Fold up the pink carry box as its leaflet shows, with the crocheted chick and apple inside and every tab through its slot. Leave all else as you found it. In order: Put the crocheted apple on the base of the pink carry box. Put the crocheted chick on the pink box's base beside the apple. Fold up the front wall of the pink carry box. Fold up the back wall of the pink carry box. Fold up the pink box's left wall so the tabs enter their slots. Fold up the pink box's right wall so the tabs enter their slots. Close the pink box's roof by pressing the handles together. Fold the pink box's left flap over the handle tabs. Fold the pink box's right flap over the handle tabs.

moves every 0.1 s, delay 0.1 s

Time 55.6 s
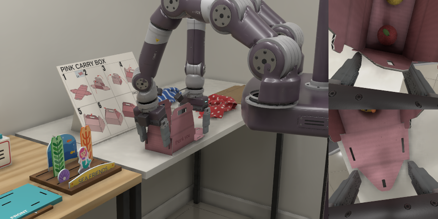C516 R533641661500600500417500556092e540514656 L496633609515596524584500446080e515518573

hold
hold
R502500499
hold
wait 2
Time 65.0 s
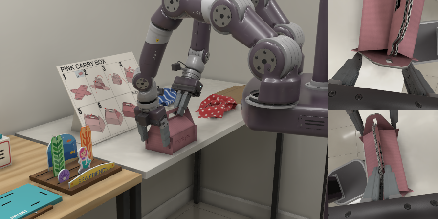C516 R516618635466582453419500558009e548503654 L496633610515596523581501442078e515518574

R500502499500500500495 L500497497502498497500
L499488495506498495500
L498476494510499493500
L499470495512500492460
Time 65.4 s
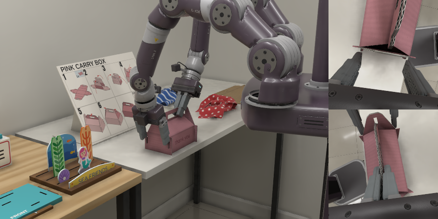C516 R516619635466581453418500558007e548503654 L496628609521592532583501444080e513516569

L501473499512500492460
L504479504511500492460
L507489509508500494473
L507497511505500496500
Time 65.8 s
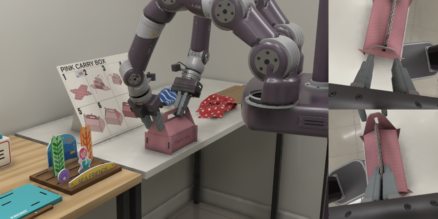C516 R516618635466582453419500558007e548503654 L496619609530584545583501444022e512513564

L507501510503500498500
L507502508
L507501507
L508501508
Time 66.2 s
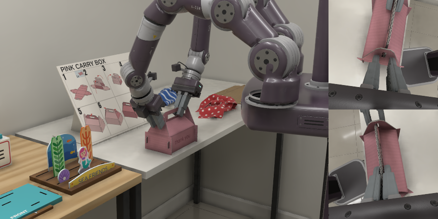C516 R516618635466582453419500558007e548503654 L499619613531582548583501444018e512514565

L507502507
hold
hold
L507503507
L508503508
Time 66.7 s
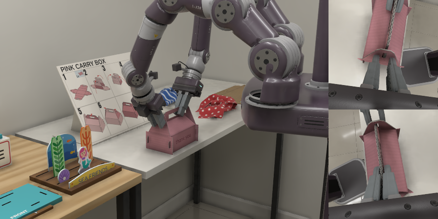C516 R516618636467582454419500558007e549503655 L499619614531582547583501444018e513514566

L509503508
L508503507
hold
hold
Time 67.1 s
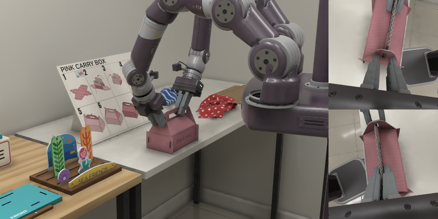C516 R517618636467582454419500558007e549503655 L500619615531583547583501444018e513514567

R496501494
R496503494
R495503493
R495503493
hold
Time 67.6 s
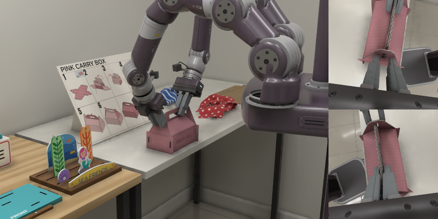C516 R517619637467582454419500558007e549503655 L500619615531583547583501444018e513514567

R496503494
hold
hold
R500497499500501500535 L503504502500501500488
R504490504 L501504501500502500500
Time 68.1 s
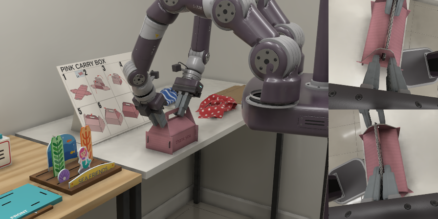C516 R517619636467582454419500558007e549503655 L500619615532582547583501444018e513515567

R512481515500501501500
R521478526
R524494531 L501500499
R523513530500500500475 L501500499500500500500
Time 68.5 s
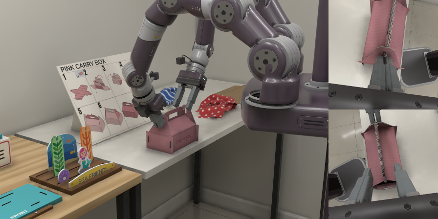C516 R521612642466582454419500559042e556498657 L500620616533582547582501442004e513515567

R513519518
R502515503
R496509492
R494505488
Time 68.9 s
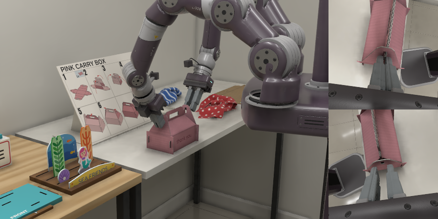C516 R526619650466582453419500559017e557504665 L500620616533582547582500442004e513515567

R494503489
R495502490
R495501491
R496500493
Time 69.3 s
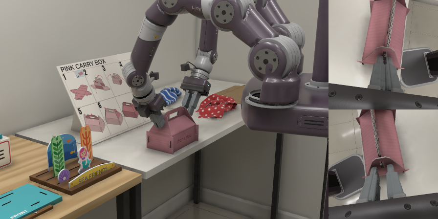C516 R524620646466582454419500559017e554505663 L500620616533582547582501442004e513515567

hold
hold
hold
R504496503500500499523 L497494494500500500536
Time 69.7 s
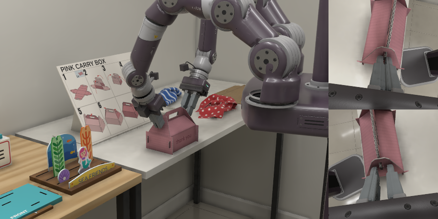C516 R523620646466582454419500559017e554505662 L500620615532582547582501442004e513515567

R510489510501499499540 L492487487499500501540
R514481516503500499540 L488480482498500502540
R516476519503500498522 L488475480497500502536
R517472520504500497500 L487472479496500502500
